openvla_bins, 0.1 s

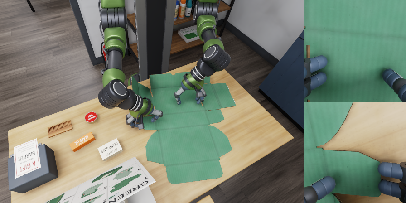R -26 89 746, 13 56 82, -98 17 3, 48, tips 0 -31 129, 12 34 132, -12 34 132. L 166 -3 805, 1 66 75, -99 10 -7, 70, tips 0 44 145, 12 -43 145, -12 -44 145. Base. Camera 1517, 1 -57 -82

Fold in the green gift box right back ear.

130 124 124 128 128 128 67 128 128 128 128 128 128 128 127 127 128 128 128 128 128 128 111 128 128 128 128 128 128 128 128 128 128 128 128
